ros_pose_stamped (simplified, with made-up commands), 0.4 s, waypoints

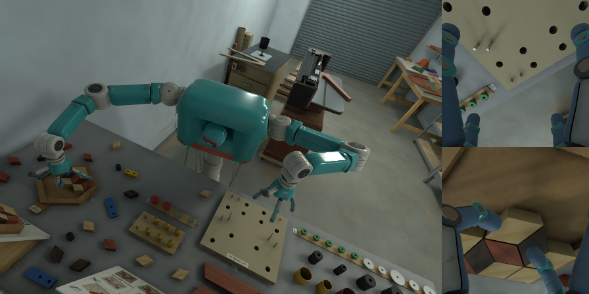R 477 -551 42, 0 0 -100, -92 -38 0, 38, tips 0 -26 112, 94 0 110, 0 25 111, -98 0 107. L 389 308 238, 0 0 -100, 0 -100 0, 126, tips 0 73 123, 73 0 123, 0 -73 123, -73 0 123. Base. Camera 923 103 893, -75 -6 -66, -25 95 19
right_pose: {position: {x: 0.4774, y: -0.5511, z: 0.0422}, orientation: {x: 0.831, y: -0.556, z: 0.001, w: 0.001}}
right_gripper: {position: 0.0381}
right_thumb: {thumb_x: 0.0000, thumb_y: -0.0261, thumb_z: 0.1117}
right_index: {index_x: 0.0942, index_y: 0.0000, index_z: 0.1103}
right_middle: {middle_x: 0.0000, middle_y: 0.0254, middle_z: 0.1114}
right_ring: {ring_x: -0.0981, ring_y: 0.0000, ring_z: 0.1068}
left_pose: {position: {x: 0.3894, y: 0.3077, z: 0.2382}, orientation: {x: -1.000, y: -0.001, z: -0.002, w: 0.002}}
left_gripper: {position: 0.1261}
left_thumb: {thumb_x: 0.0000, thumb_y: 0.0727, thumb_z: 0.1231}
left_index: {index_x: 0.0728, index_y: 0.0000, index_z: 0.1231}
left_middle: {middle_x: 0.0000, middle_y: -0.0728, middle_z: 0.1231}
left_ring: {ring_x: -0.0728, ring_y: 0.0000, ring_z: 0.1231}
base: {forward: 0.0000, left: 0.0000, turn_left: 0.000}

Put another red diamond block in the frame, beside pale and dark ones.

right_pose: {position: {x: 0.4072, y: -0.5594, z: 0.0722}, orientation: {x: 0.831, y: -0.556, z: 0.001, w: 0.001}}
right_gripper: {position: 0.0402}
right_thumb: {thumb_x: 0.0000, thumb_y: -0.0268, thumb_z: 0.1116}
right_index: {index_x: 0.0962, index_y: 0.0000, index_z: 0.1083}
right_middle: {middle_x: 0.0000, middle_y: 0.0272, middle_z: 0.1113}
right_ring: {ring_x: -0.0977, ring_y: 0.0000, ring_z: 0.1070}
left_pose: {position: {x: 0.3894, y: 0.3075, z: 0.2379}, orientation: {x: -1.000, y: -0.001, z: 0.000, w: 0.000}}
base: {forward: 0.0000, left: 0.0000, turn_left: 0.001}
